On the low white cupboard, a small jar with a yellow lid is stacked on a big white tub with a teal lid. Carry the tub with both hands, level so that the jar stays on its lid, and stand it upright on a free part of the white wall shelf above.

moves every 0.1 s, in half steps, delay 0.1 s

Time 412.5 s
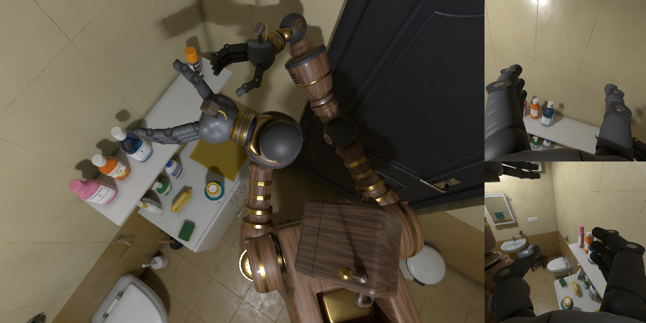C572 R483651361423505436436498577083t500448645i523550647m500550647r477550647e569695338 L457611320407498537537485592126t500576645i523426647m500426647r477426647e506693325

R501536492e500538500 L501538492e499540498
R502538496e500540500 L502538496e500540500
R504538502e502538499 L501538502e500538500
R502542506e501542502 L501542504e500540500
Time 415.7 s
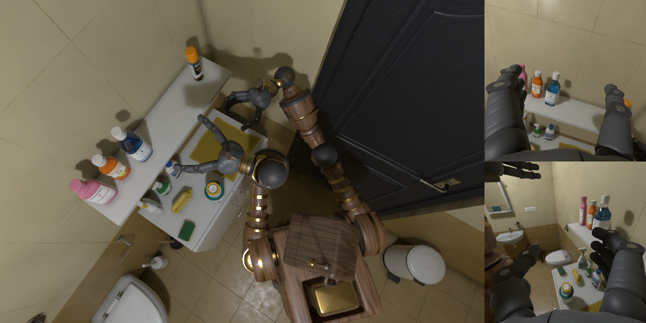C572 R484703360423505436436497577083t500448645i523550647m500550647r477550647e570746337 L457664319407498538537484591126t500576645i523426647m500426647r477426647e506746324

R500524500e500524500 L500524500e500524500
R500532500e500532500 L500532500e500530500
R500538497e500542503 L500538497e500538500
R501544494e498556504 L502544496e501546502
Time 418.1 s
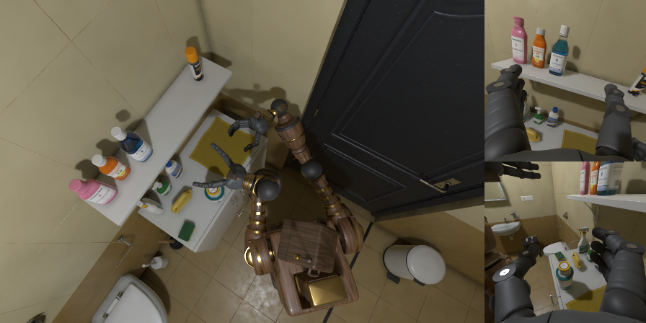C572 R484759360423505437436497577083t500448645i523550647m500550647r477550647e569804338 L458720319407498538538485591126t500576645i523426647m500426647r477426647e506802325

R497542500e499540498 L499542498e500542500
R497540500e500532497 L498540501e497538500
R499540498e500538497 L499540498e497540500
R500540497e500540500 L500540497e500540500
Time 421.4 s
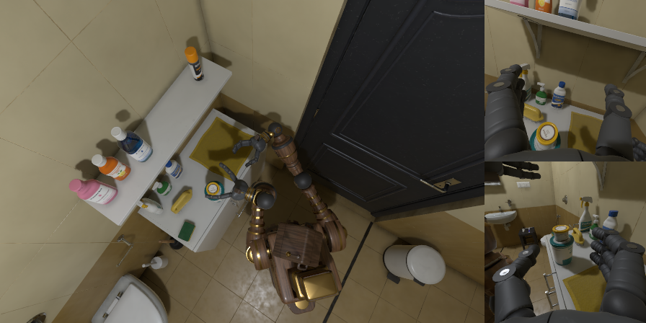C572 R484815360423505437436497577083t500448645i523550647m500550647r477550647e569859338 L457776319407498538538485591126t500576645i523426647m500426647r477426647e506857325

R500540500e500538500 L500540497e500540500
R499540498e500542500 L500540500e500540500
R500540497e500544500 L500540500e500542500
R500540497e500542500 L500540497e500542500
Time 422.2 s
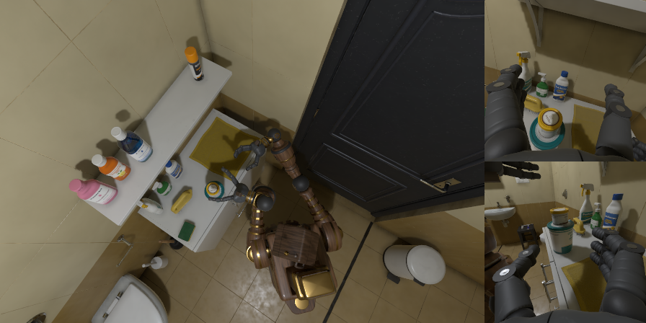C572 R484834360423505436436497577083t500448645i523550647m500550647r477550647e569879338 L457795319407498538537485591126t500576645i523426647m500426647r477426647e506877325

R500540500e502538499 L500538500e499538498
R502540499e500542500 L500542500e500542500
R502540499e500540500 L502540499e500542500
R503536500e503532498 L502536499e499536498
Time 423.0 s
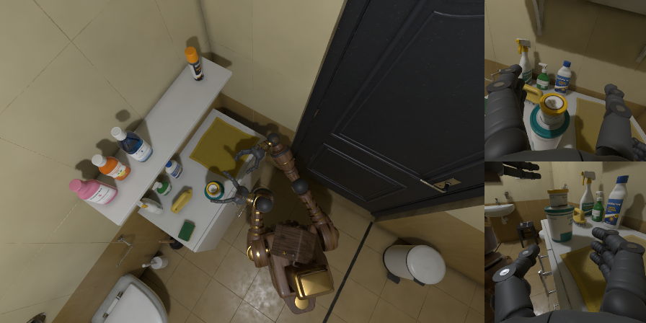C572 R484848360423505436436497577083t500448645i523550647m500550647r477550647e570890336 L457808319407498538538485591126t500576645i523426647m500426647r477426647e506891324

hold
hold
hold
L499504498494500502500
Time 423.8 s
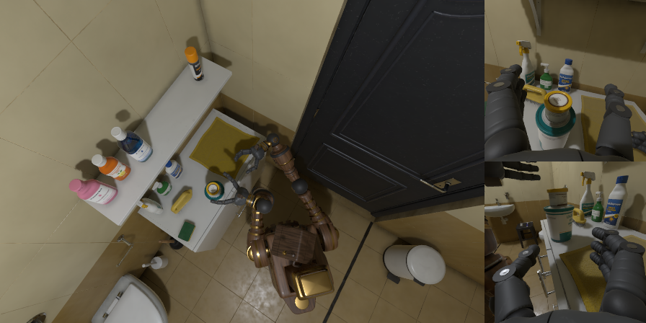C572 R483848360423503436436497577083t500448645i523550647m500550647r477550647e569891337 L457813318408498539539498592126t500576645i523426647m500426647r477426647e506894325

R497506510496500505500 L495576496494504502500
R497502507496502505500 L495584493500506500500
R497504507498502504500 L496584491502506499500
R497506507498500504500 L497586492503508498500
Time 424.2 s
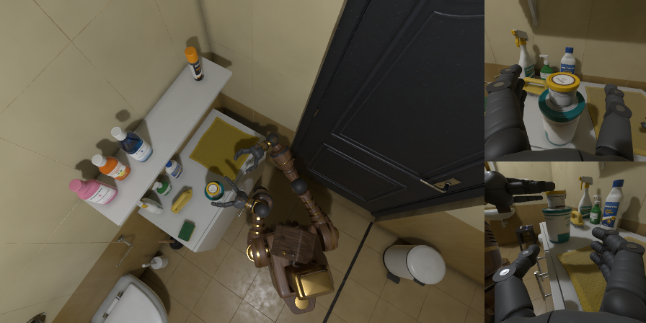C572 R483850362422499437437496578083t500448645i523550647m500550647r477550647e569894338 L456830317410498543543500590126t500576645i523426647m500426647r477426647e510909329

R498504504498500504500 L496586491505510497500
R496504505498500504500 L494586495510510493500
R495504503498500504500 L489582498513508491500
R497502502498500504500 L488568501511506492500
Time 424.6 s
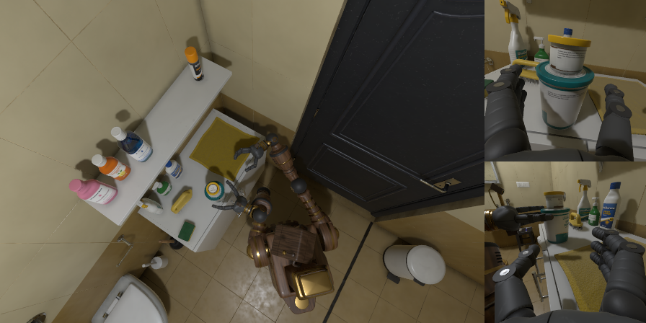C572 R482851363423496437437496578083t500448645i523550647m500550647r477550647e569896338 L455849316413498549549492587126t500576645i523426647m500426647r477426647e515924330

R498502504498500504500 L490554503510504493500
R498502501 L491538501508502494500
R498502501498500501500 L493526500505502497500
L497514500
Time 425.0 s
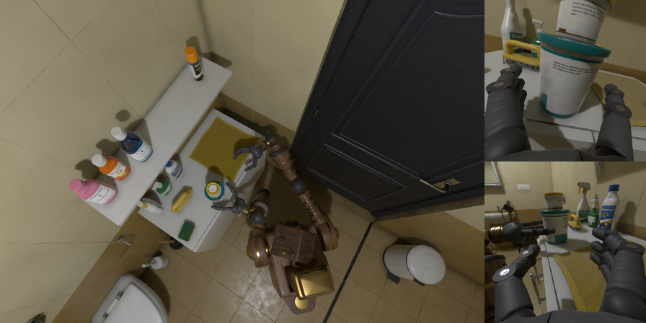C572 R482851364423493437437495578083t500448645i523550647m500550647r477550647e569897339 L452858317414498551551485585126t500576645i523426647m500426647r477426647e515932330

L499504498
hold
hold
hold
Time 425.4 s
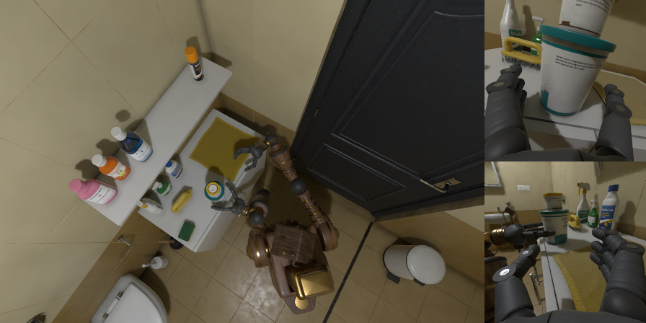C572 R482851364423493437437496578083t500448645i523550647m500550647r477550647e568897339 L452859317414498551551485585126t500576645i523426647m500426647r477426647e515933330

hold
L500498500
R499498498 L498494501
R499496496 L500490500
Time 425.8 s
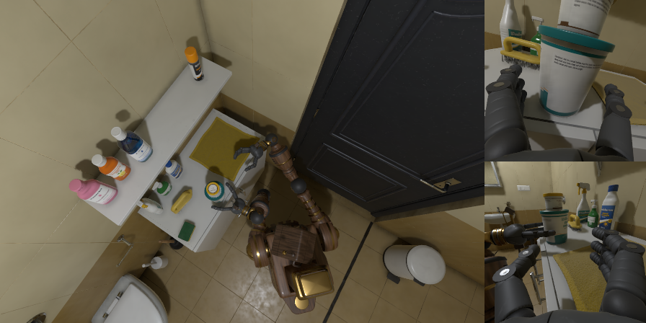C572 R482851364423493437437496578083t500448645i523550647m500550647r477550647e569896338 L452858317414498551551485585126t500576645i523426647m500426647r477426647e515932330

R500498497 L500492500
hold
hold
hold
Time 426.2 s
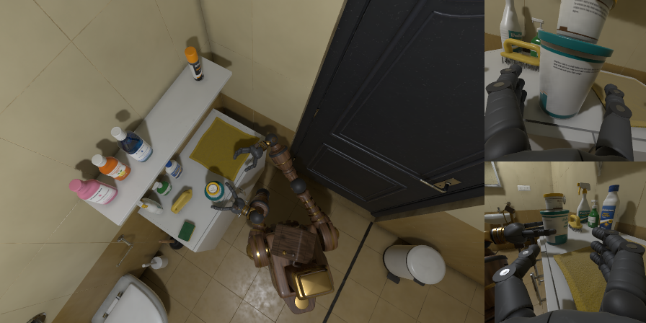C572 R482851364423493437437496578083t500448645i523550647m500550647r477550647e568897338 L452857317414498551551485585126t500576645i523426647m500426647r477426647e514932330

L491500509502492499500t500495500i500505500m500505500r500505500
L481502518502486499500t500488500i500512500m500512500r500512500
L472504522500482500500t500488500i500512500m500512500r500512500
L465502520500478500500t500496501i500501500m500501500r500501500
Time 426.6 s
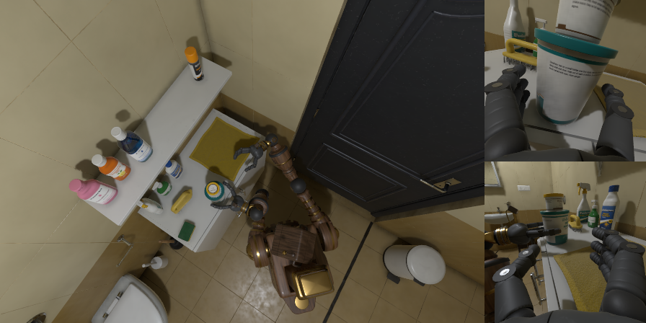C572 R482851364423493437437496578083t500448645i523550647m500550647r477550647e568898339 L448858320410499543543484589112t500566645i523436647m500436647r477436647e511936330

L467502519500478500500t500487502i500505501m500505501r500505501
L472502512501482502500t500500499i500502500m500502500r500502500
L480502507501488502500
L488500504500494500500t500502499i500499500m500499500r500499500
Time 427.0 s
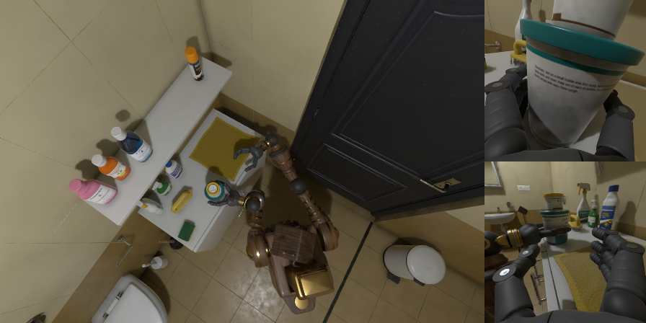C572 R482851364423493437437496578083t500448645i523550647m500550647r477550647e568898339 L442858323405498531531484594105t500562646i523439647m500439647r477439647e505941330

L497500510500500500500t500487502i500506501m500506501r500506501
L504498517500506500500t500499499i500500499m500500499r500500499
L513498525500514500500t500491501i500504500m500504500r500504500
L519498538500522500500t500505498i500497499m500497499r500498499
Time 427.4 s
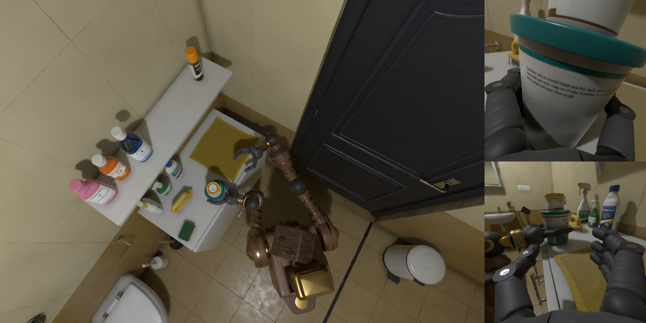C572 R482851363423493437437495578083t500448645i523550647m500550647r477550647e568898339 L443858326406498535534484593099t500558646i523441647m500441647r477440647e504941329

L526500550500528500500t500505499
R500500500 L530500557500532500500
L535500556500534500500
R498500497 L538498554500534500500
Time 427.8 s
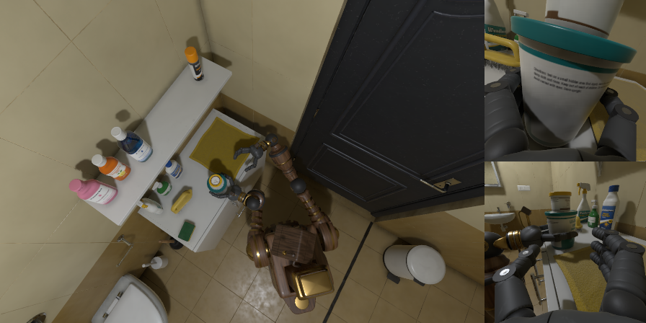C572 R482851364423493437437496578083t500448645i523550647m500550647r477550647e568898339 L449858338416498555554484582105t500562645i523439647m500439647r477437646e506941329

R491498491 L540498550502532499500
R484498487 L542498549500532500500r500502501
R480498482501500502500 L540500543496530505500
R482500486 L538500537493526510500r500503501
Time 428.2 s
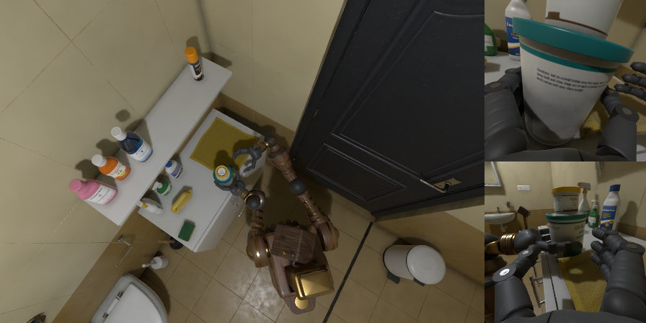C572 R479851361423493437437495578083t500448645i523550647m500550647r477550647e567899338 L459858349432498573572486568106t500562645i523439647m500439647r477437646e507942329

R487500489 L532500529489522513500
R491500491 L525498521489516513500r500503501
R493500493 L516498516493512510500r500503500
R495498496 L514498512496508508500
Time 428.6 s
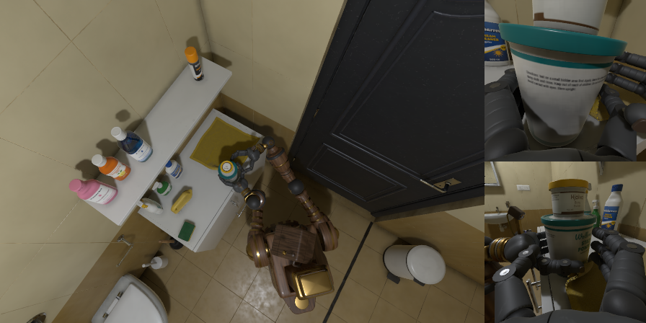C572 R477851359423493437437495578083t500448645i523550647m500550647r477550647e565900337 L465858355442498581581497558107t500563645i523438647m500439647r477439647e507942329

L506498505496504505500r500500499
Li500501500r500499500
hold
hold
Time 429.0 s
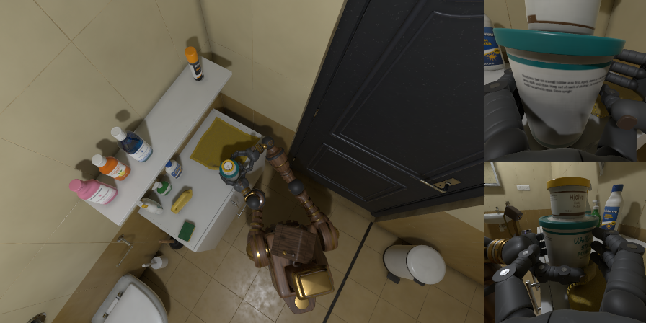C572 R476851359423493437437495578083t500448645i523550647m500550647r477550647e565900337 L465858356443498582582500557107t500563645i523439646m500439647r477439647e507942329

Li500502500
L500500500
R501500502 L501500502
hold
R500500500
L500500500i500501501
R500500500
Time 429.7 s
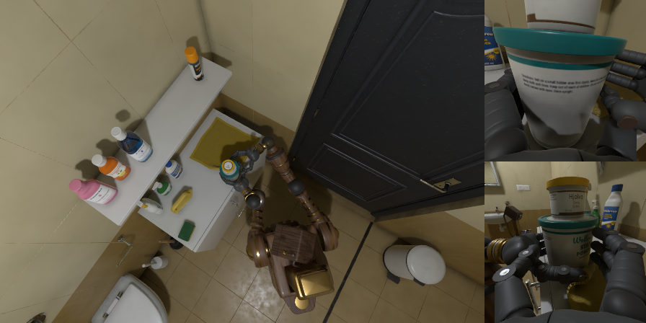C572 R476851360423493437437495578083t500448645i523550647m500550647r477550647e565899337 L465858356443498582582500557107t500563645i523439646m500439647r477439647e507942329

Rt500506500i500496500m500496500r500496500 L499498498t500496500i500506501m500504500r500504500
R499498498499502498500t500513500i500488500m500488500r500488500 L496492498t500488500i500501500m500512500r500512500
R496498501498502497500 L493490497500498500500i500499500m500512500
R494498499499500496500i500488500m500488500r500488500 L490492497500496500500t500491500m500499500r500512500
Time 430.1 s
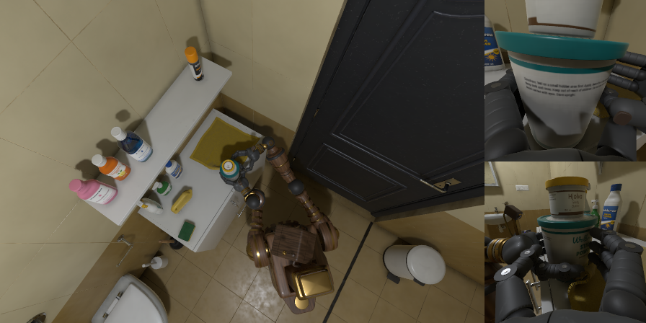C572 R476851360422493438438496579066t500457645i523542647m500541647r477541647e565899337 L465858356443498582582500557092t500555645i523440647m500446646r477447647e505941330

R495496496499500496500t500505500i500501500m500495500r500495500 L493496497t500494500m500496500r500497500
R494498495498502497500t500503500m500502500r500496500 L493498497500498500500t500496500
R493500497498502497500t500504500i500497500m500498500 L494500499500498500500t500495500
R496498501499502496500t500505500m500497500r500497500 Lt500497500
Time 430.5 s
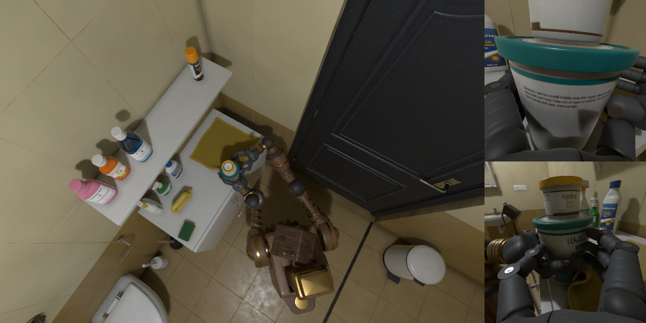C572 R475851360421495439439499579060t500460645i523541647m500538647r477536647e565898336 L463857356442498581581500558090t500550645i523439647m500443647r477445647e504941330

R496496498499502496500t500505499 L499498498t500494501i500506501m500507501r500508501
R497498500498502497500t500505499i500495499m500496499r500497499 Lt500481499i500513501m500514501r500516500
R496500501498500497500t500505499m500496499r500496499 Lt500471496i500519502m500520501r500521500
Li500515501
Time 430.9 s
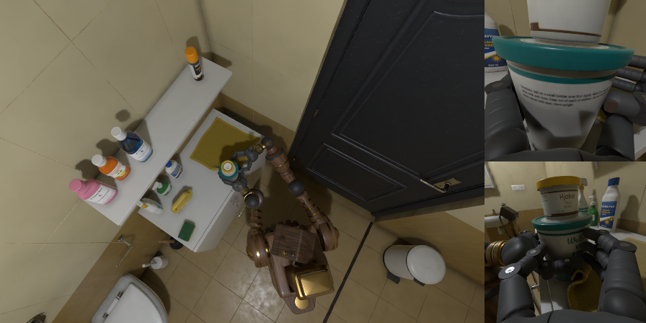C572 R474851360421496439439502579055t500462645i523535646m500534646r477534646e565895336 L463857356441498581581500559081t500545645i523445647m500447647r477449647e503941330

Rt500506499i500498500m500498500r500497500 Lt500472495i500514501m500517500r500519499
Lm500517500
hold
hold
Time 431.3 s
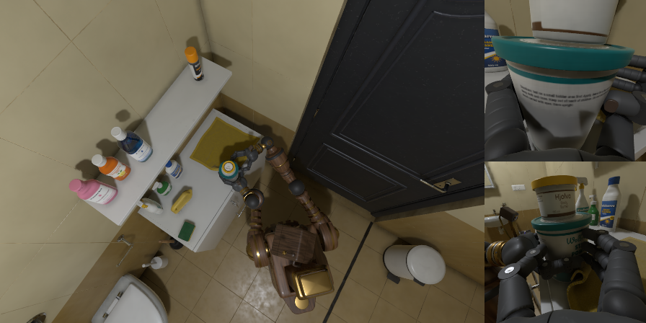C572 R474851360421496439439502579054t500462645i523534646m500534646r477534647e565894335 L463857356441498581581500559080t500545645i523445647m500447647r477449647e503941330

hold
R498494497e497510502 L500494497
R499486498e498498501 L502486499
R500476500e500482500 L503476500e504480499
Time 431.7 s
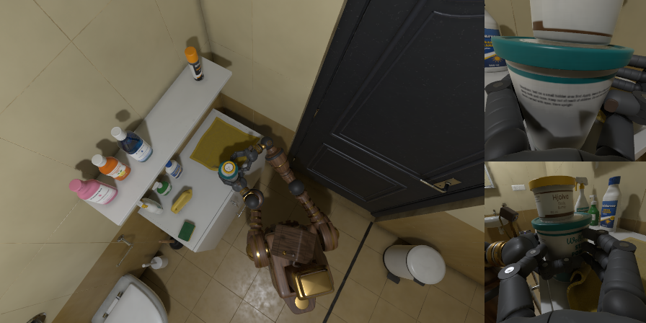C572 R474850359421496439439502579054t500462644i523534646m500534646r477534647e565894336 L462856355441498581581499559080t500545645i523445647m500447647r477449647e503940329

R502466499e500470500 L504466499e504470499
R500460500e500462500 L503458500e504462499
R500454500e502454499 L502452499e503454500
R499446498e501440494 L502446499e501448502
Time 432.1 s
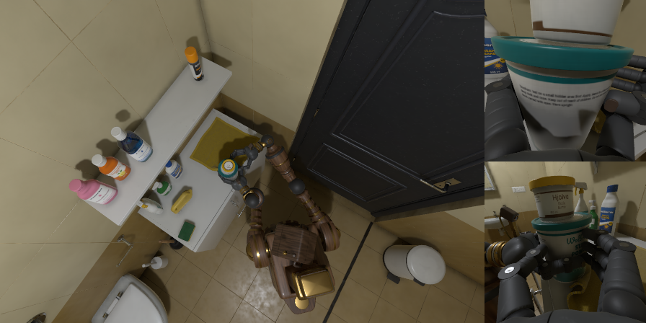C572 R474842360421496439439502579054t500462644i523534646m500534646r477534647e565886336 L463848356442498581581499558080t500545645i523445647m500447647r477449647e503932330

R499438496e505418487 L502436496e497438502
R499442496e504426488 L502440496e497442502
R499450496e499450496 L501448494e500452500
R497454500t500506500i500498500m500497500e500452497 L500452500e500454500
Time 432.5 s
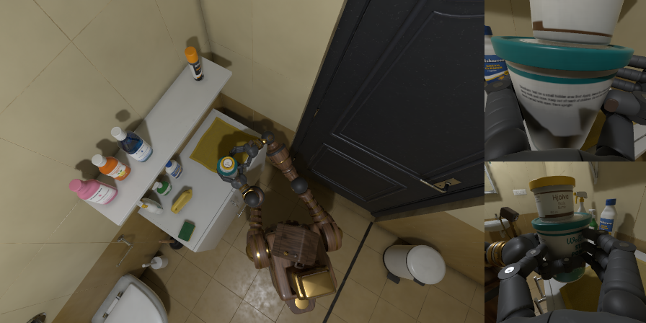C572 R474830360421496439439502579054t500463644i523534646m500534646r477534647e566871334 L463836356442498581581499558080t500545645i523445647m500447647r477449647e503920330

R497454500e500452497 L500452500e500452500
R500452497r500496499e500458500 L502450496e503454500
R499454498e498460501 L503452498e503454500
R499454498m500498500e500456500 L502452499e503454500
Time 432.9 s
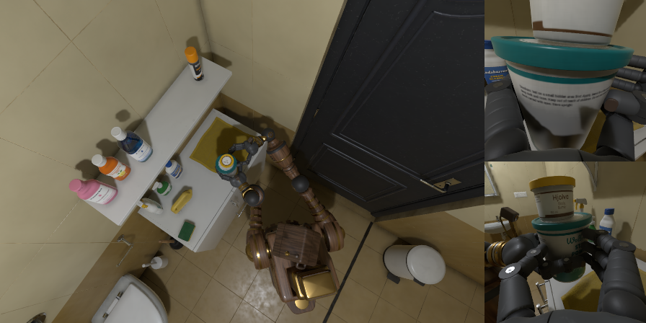C572 R474820360421496439439502579053t500463645i523534646m500534647r477534646e566861334 L463826356442498581581499558080t500545645i523445647m500447647r477449647e503910330

R499452496r500497500e499456498 L502450496e503454500
R499452496e499456498 L502450496e503452500
R497454500e500452497 L500452500e501454502
R497454500e499450496 L500452500e500454500
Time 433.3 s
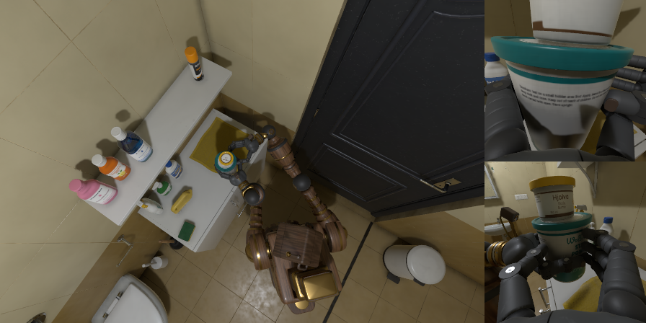C572 R474810360421496439439502579053t500463645i523534646m500534647r477534647e566851334 L463816356442498581581499558080t500545645i523445647m500447647r477449647e503900330

R498450497t500505500e501444494 L500450497e501452502
R498452497t500504500i500499500r500497500e500452497 L502450496e503452500
R499452498t500503500e500458500 L503450498e503452500
R500454500m500499499r500498499e498460501 L503452500e503454500
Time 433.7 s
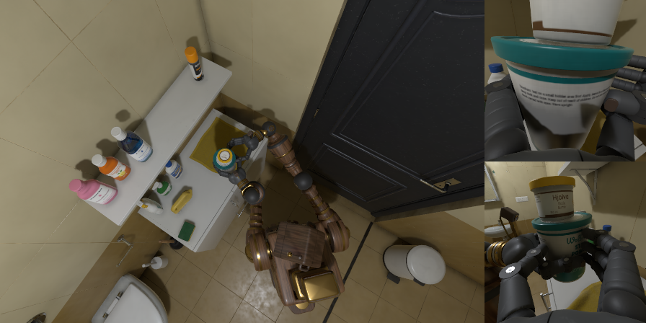C572 R474800360421496439439502579053t500463645i523534646m500534647r477534647e566840333 L462806356441498581581499559080t500545645i523445647m500447647r477449647e502890330

R499454498e500464503 L503452500e504454499
R499454498m500499500e498468504 L504452499e506454501
R499454498e500462503 L503452498e506454501
R499454498t500505499m500498500r500497500e498460501 L502452499e504454499
